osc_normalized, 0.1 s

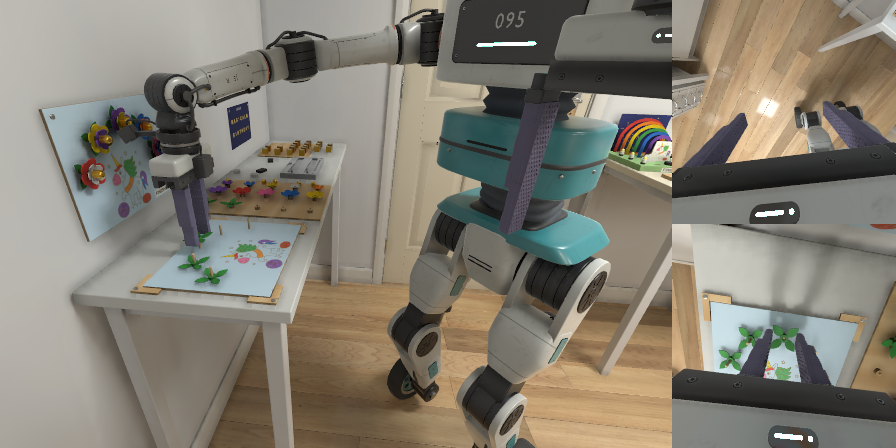R 607 -271 39, 0 0 -100, -62 -78 0, 38. L 385 275 217, 0 0 -100, 0 -100 0, 128. Base. Camera 686 353 352, -49 -75 -45, -84 54 2

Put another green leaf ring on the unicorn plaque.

[0.000, 0.001, -0.032, 0.000, 0.000, 0.000, 0.43, 0.000, 0.000, 0.000, 0.000, 0.000, 0.000, -1.00, 0.000, 0.000, 0.000]
